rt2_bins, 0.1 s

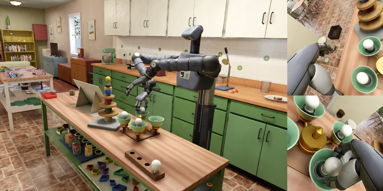R 447 -67 142, -1 -1 -100, 96 27 -1, 54, tips 15 12 124, 24 81 125, 7 82 125, -10 40 62, -22 40 56. L 573 141 317, 0 0 -100, -83 56 0, 96, tips 15 22 117, 21 -116 118, 4 -117 119, -12 -117 116, -28 -112 97. Base. Camera 1110 1330 663, -42 -87 -26, -90 43 3

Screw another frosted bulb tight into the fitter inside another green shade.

0 128 127 128 128 127 168 111 128 128 128 128 128 128 128 128 128 128 128 128 128 128 128 128 128 128 128 128 128 0 128 128 128 128 128 128 128 128 128 128 128 128 128 128 128 128 128 128
